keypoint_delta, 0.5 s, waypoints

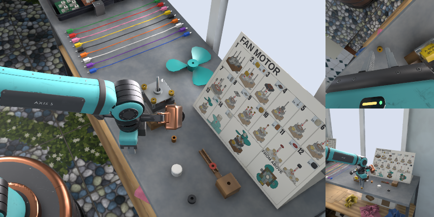R -92 887 502, 0 100 0, 2 0 100, 32. Camera 926, 0 81 58, 100 0 0

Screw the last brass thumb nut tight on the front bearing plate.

R499523500
